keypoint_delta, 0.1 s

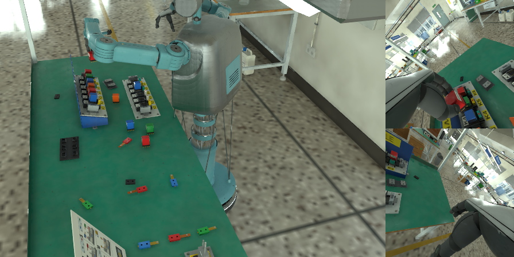R -142 917 2290, 0 100 0, -89 0 46, 96, tips 15 -11 123, 21 104 124, 4 105 125. L -503 909 1894, 0 100 0, 50 0 -87, 25, tips 15 -27 124, 21 -67 125, 4 -67 125. Base. Camera 1993, 2 59 81, 100 -3 0

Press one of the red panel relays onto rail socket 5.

R500500500t499499500m500501500 L541512548492500513509500488t502482494i499513496m500507498 B500500500
